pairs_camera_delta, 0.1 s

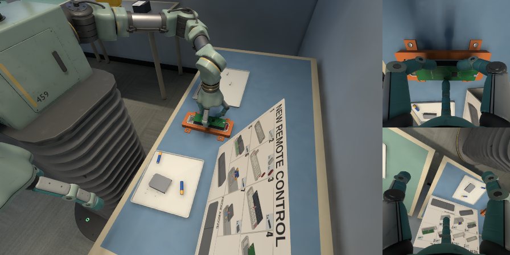R -234 132 309, 6 66 75, 39 -71 59, 142, tips 0 -82 147, 71 41 147, -71 41 147. L 75 -36 778, 6 66 75, 98 -16 7, 47, tips 0 31 133, 26 -14 133, -29 -18 134. Base. Camera 598, -6 -66 -75

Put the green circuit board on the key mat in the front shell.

L: position x=+0 y=+0 z=+1 rotation rx=-0.5 ry=-0.2 rz=+0.2 grip=-15 thumb thumb_x=+0 thumb_y=-3 thumb_z=-1 index index_x=-3 index_y=+1 index_z=-1 middle middle_x=+6 middle_y=+5 middle_z=-3 | base forward=+0 left=+0 turn_left=+0.0
